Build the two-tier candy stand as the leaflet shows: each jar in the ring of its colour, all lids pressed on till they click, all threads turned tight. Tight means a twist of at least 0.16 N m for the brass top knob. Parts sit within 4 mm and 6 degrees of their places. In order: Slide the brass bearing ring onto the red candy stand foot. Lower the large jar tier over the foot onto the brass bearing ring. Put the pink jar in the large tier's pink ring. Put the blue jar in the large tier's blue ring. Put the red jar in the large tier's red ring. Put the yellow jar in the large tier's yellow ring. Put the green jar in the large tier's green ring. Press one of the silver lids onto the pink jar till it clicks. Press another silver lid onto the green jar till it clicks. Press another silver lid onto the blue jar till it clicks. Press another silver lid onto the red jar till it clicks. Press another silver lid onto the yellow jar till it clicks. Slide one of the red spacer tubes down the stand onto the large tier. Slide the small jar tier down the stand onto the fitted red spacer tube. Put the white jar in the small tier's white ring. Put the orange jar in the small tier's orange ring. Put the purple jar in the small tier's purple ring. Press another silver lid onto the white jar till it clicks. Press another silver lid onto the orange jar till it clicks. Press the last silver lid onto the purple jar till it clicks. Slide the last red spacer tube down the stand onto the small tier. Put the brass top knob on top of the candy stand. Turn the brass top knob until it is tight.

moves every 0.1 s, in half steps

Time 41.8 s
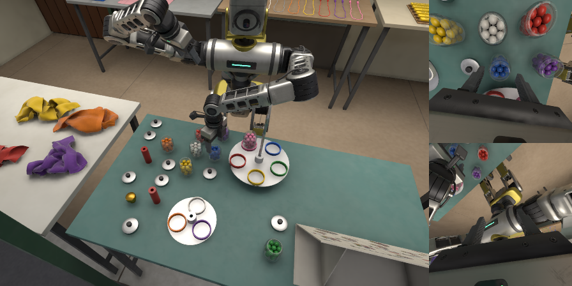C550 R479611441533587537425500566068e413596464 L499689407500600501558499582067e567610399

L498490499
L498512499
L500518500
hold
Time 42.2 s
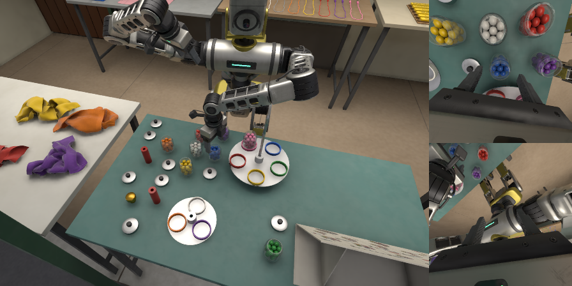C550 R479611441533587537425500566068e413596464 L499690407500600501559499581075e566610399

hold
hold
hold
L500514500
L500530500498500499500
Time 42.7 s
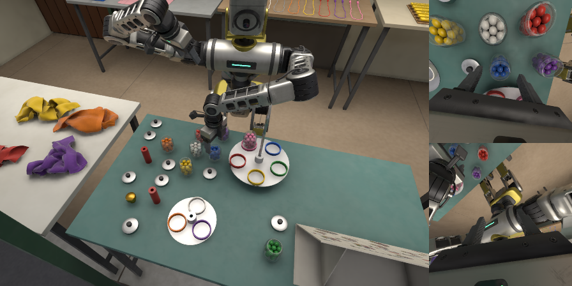C550 R479611441533587537425500566068e413596464 L499691407500600501559499581075e566610399

L500542500
L498546499
L500540500
L500526500
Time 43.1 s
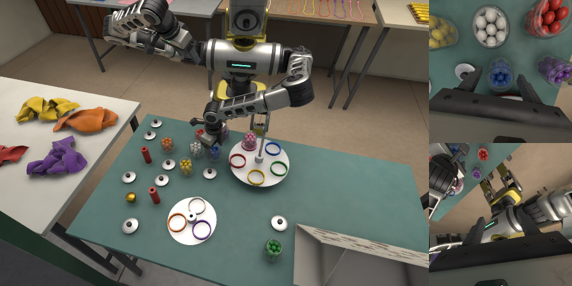C550 R479611441533587537425500566068e413596464 L499700407501600500559499581075e564615398

L500514500
L500504500
L500500500500498500500
L500498500500498500476
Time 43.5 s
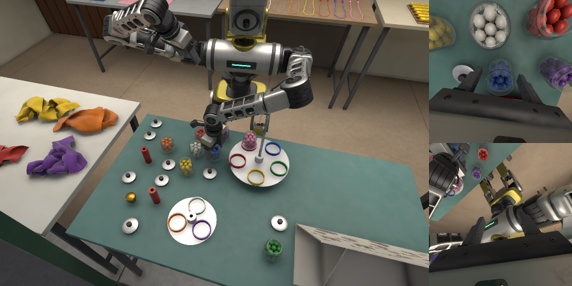C550 R479611441533587537425500566068e413596464 L499702407501600500558500581075e563616398

hold
L500500500
L500500500500500500495
hold
hold
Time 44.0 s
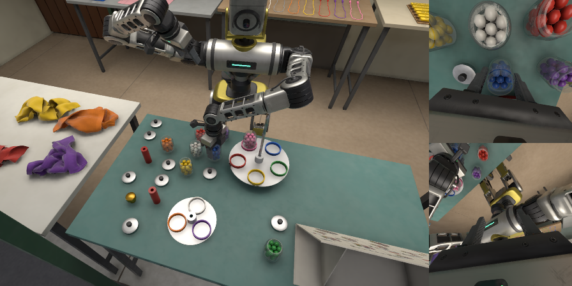C550 R479611441533587537425500566068e413596464 L499701407501600500558500582054e563616398

L500482500
L500460500
L502430501
R500504500500500500508 L506408502
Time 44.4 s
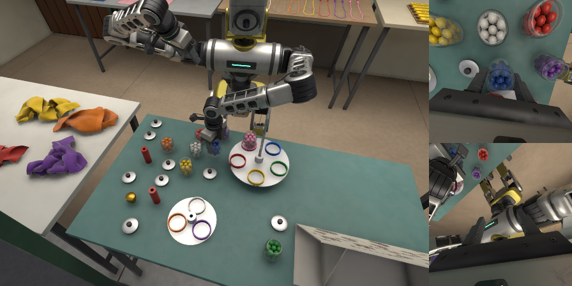C550 R479611441533587537425500566073e413596464 L499691407501600500558500582054e565612399

R501518498 L514396504
R503540495497498501500 L525396509
R505570492496494502500 L544406516
R506592490495492504500e489526495 L564420522
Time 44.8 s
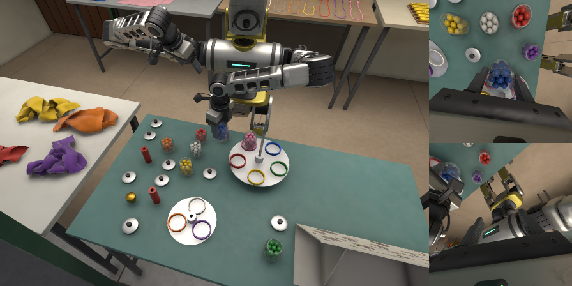C550 R480622440531588537423500564076e412600463 L507670410500600500558500582054e574600401

R508606488495492504500e489528495 L584444528
R508610488493492503500 L596464532
R508610488492492505500 L603484532
R506610487494492506500 L606496532
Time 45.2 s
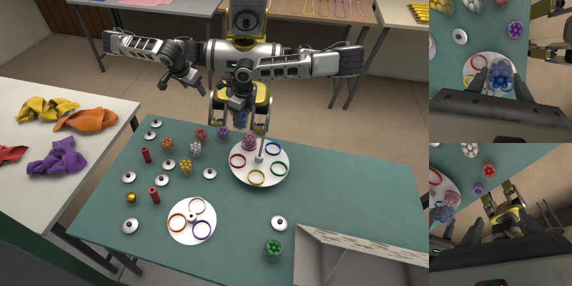C550 R482646438526590535420500559076e410607461 L527663416500600499558500582054e594594404

R507610485494490506500e498528477 L607500525
R509612487493490503500e503524476 L607500514
R508610488493492503500 L605502491
R508608488492492505500 L599508468
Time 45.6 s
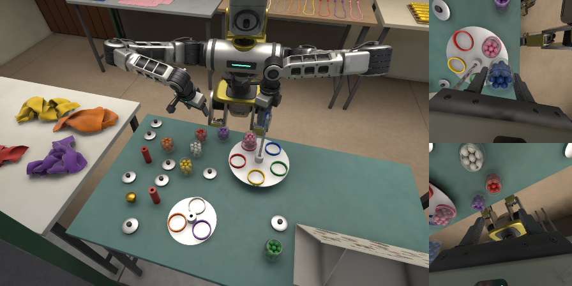C550 R483670435521592533416500554076e410613455 L550663416500600500558500582054e618598411

R506600487492492505500 L578534455
R505588492493494503500 L555562454e550548515
R502564494496496502500 L531580465e522540500
R500540496 L515580481
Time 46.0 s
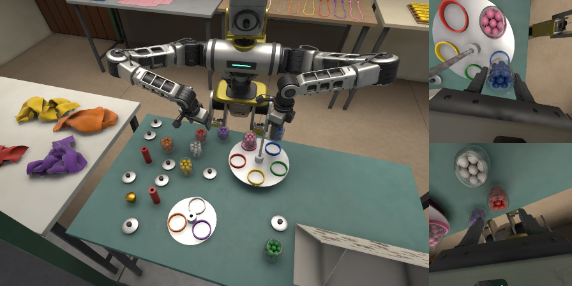C550 R484687433517594530413500550076e412620449 L560676408501600500558499582054e631608415

R499518497497498501500 L507564493
R500506500 L501540498
R502500501500500500500 L500518500
R500500500 L500506500
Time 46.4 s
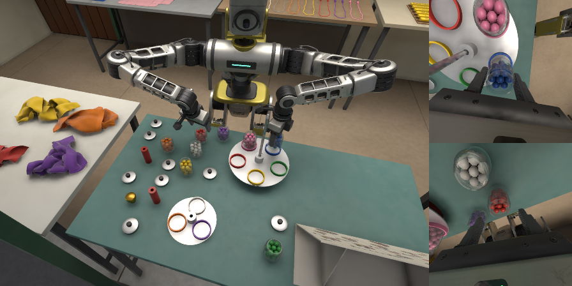C550 R484688433517594530413500549076e412621448 L561684408501600500558500582054e630612413

hold
hold
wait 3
R500514500 L500508500
R500530500e502506494 L500518500
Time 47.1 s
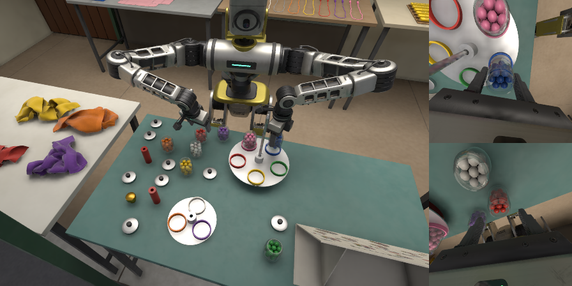C550 R484689433517594530413500549076e412621448 L561684408501600500558500582054e630613412

R500544500 L499522502
R499548502 L499522502
R499540502 L500520500
R500528500 L500516500
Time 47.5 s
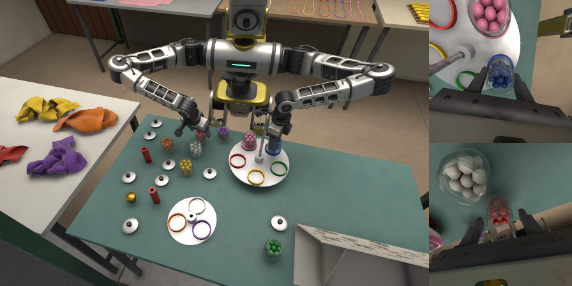C550 R484699433517594530413500549076e413625446 L561689408501600500558499582054e630615411

L500508500
R500504500
hold
R500500500500500500475
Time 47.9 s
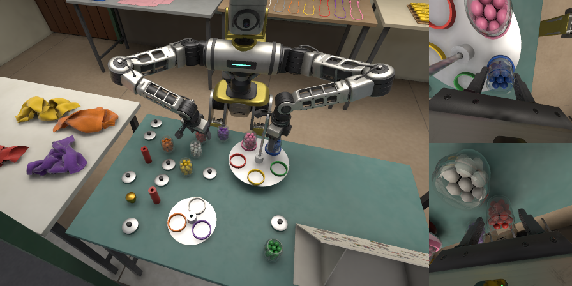C550 R484700433517594530413500549076e413626446 L561690408501600500558500582054e629615411

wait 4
R500500500500500500494
hold
hold
L500502500500500500513
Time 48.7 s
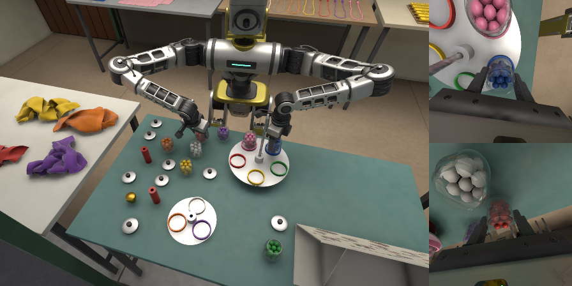C550 R484700433517594530413500549055e413626446 L561690408501600500558500582054e629615411

hold
hold
hold
R500490500 L500490500
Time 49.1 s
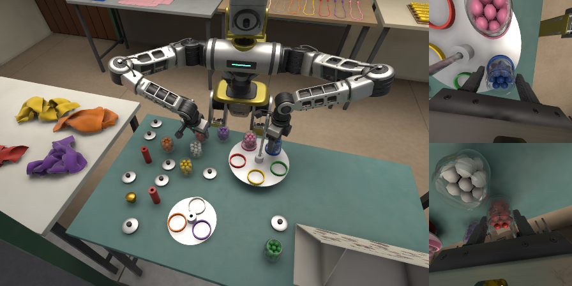C550 R484700433517594530413500549055e413626446 L561690408501600500558500582067e629615411

R500470500 L500472500
R509446489 L500452500
R527428472e520464480 L503436499
R549428453e542456456 L523442491
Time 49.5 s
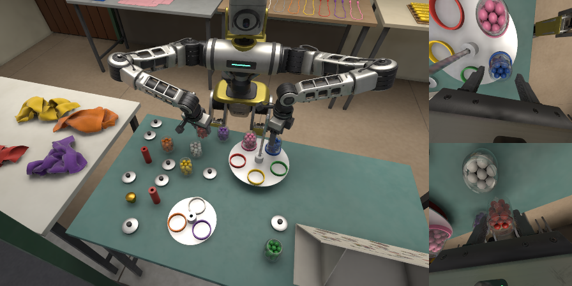C550 R488688429517594530413500549055e414621445 L561679408501600500558500582067e631612413

R566444438 L556470479
R578464426 L577496473e564524560
R581476421 L580510471e557528560
R581484421 L568514475
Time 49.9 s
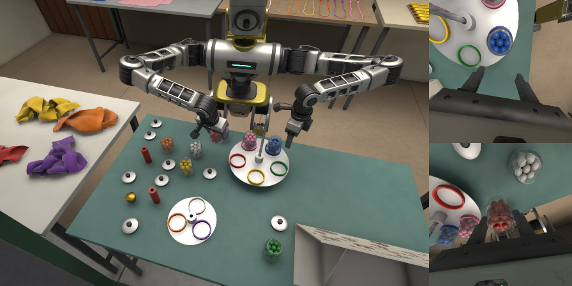C550 R504681413517594530413500549055e429616430 L577678402500600500558500582067e643616425

R581492421 L548512481
R577498423 L528506489
R568504430 L510502495
R554510444
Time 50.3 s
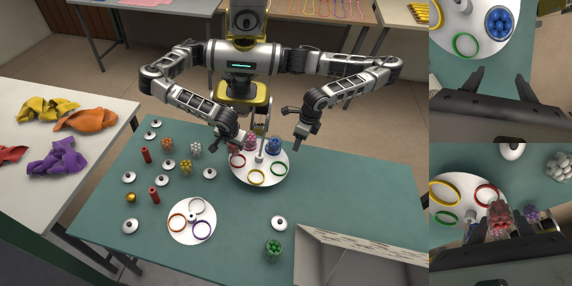C550 R520680398517594530413500549055e448618419 L582680400501600500558500582067e647619430

R535514463
R517512480 L500500500
R505506492
hold
